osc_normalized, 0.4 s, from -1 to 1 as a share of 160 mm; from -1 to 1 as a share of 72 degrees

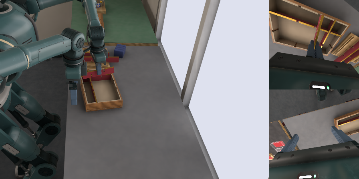R 312 -275 250, 0 0 -100, 0 100 0, 110. L 415 45 101, 7 2 -100, -23 97 0, 4. Base. Camera 351 -1081 918, 17 76 -63, 99 -14 10

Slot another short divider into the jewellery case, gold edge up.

[0.000, 0.000, 0.000, 0.000, 0.000, 0.000, -1.00, 0.000, -0.046, -0.073, 0.003, 0.000, -0.048, 1.00, 0.000, 0.000, 0.000]
